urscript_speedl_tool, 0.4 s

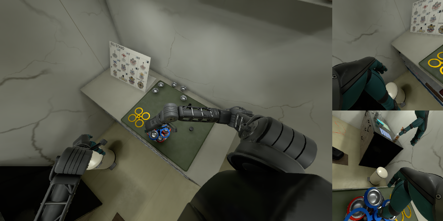R -79 674 207, -1 100 9, -96 1 -26, 43, tips 15 7 124, 15 86 125, 7 44 74, -10 40 66. L -346 565 95, 0 100 0, 76 0 -64, 96, tips 15 12 123, 21 -106 124, 4 -106 125, -13 -107 122. Base. Camera 1672, 0 89 45, 100 0 0

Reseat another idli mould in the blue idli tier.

speedl(in_tool([0.024, 0.021, 0.059, 0.00, -0.02, -0.15]), a=5) # right
rq_move(141) # right
set_thumb([0.000, 0.000, 0.000]) # right
set_index([0.000, 0.000, 0.000]) # right
set_middle([0.000, 0.000, 0.000]) # right
set_ring([0.000, 0.000, 0.000]) # right
speedl(in_tool([0.000, 0.000, 0.000, 0.00, 0.00, 0.00]), a=5) # left
rq_move(0) # left
set_thumb([0.000, 0.000, 0.000]) # left
set_index([0.000, 0.000, 0.000]) # left
set_middle([0.000, 0.000, 0.000]) # left
set_ring([0.000, 0.000, 0.000]) # left
set_base([0.000, 0.000, 0.000])
